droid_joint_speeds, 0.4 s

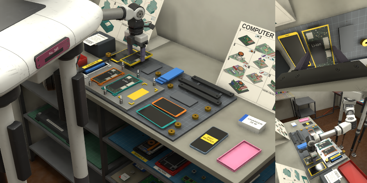R joints -38 95 102 67 80 81 -10, 877 67 901, 0 0 -100, -29 -96 0, 72. Torso joints 673. Base. Camera -774 -891 1929, 73 42 -54, 49 -87 -2

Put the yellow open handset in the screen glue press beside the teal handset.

[-0.26, 0.20, -0.10, 0.73, -0.06, 0.01, -0.46, 0.39, 0.000, 0.000, 0.000, 0.000]
